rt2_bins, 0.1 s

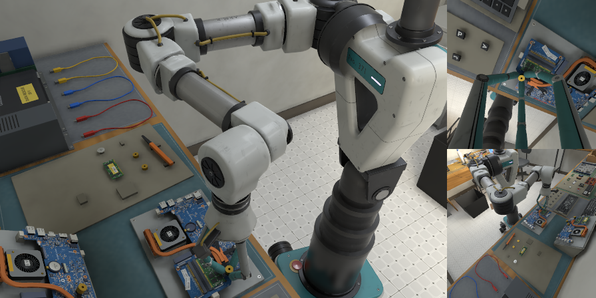R 381 137 44, 0 0 -100, 20 -98 0, 13, tips 0 -13 200, 11 6 200, -12 7 200. Base. Camera 492 487 694, -20 -71 -68, -96 28 0

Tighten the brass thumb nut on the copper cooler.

0 128 128 128 128 128 82 255 128 129 128 126 127 127 130 127 128 128 128 128
